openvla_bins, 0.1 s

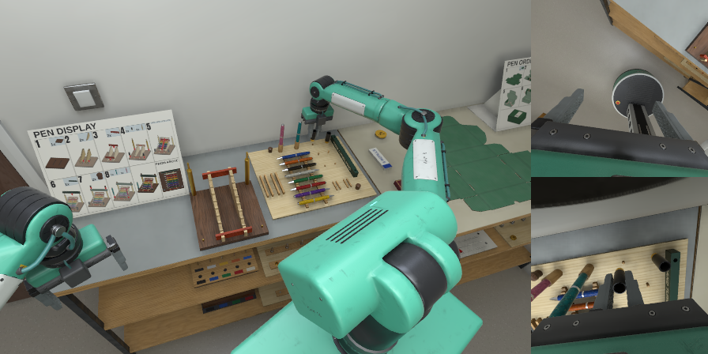R 191 -173 1279, -4 66 75, 96 -19 22, 18. L -323 194 593, -4 66 75, 78 -45 44, 110. Camera 915, 4 -66 -75

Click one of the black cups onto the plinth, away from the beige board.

117 133 114 128 128 128 0 128 128 128 128 128 128 255
